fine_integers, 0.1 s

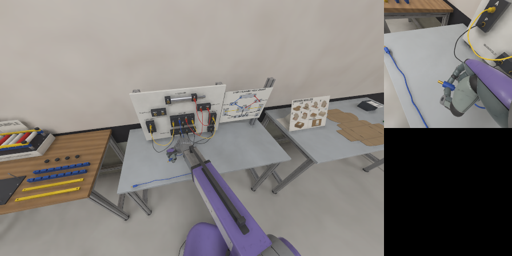R 488 444 106, -35 2 -94, 57 80 -20, 0, tips 18 36 104, 19 59 104, 7 33 70, -8 29 64, -17 31 57. Base. Camera 36 190 920, 70 15 -70, 21 -98 0
48797,44353,10553,-8938,-26473,1366,0,1774,3575,10378,1869,5899,10436,664,3275,7001,-759,2867,6428,-1659,3069,5656,0,0,0

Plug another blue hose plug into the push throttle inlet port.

50187,45217,12466,-11166,-25304,1401,0,1874,4374,9965,2062,4924,9853,661,3288,6958,-787,2871,6263,-1569,3116,5797,-3,3,2
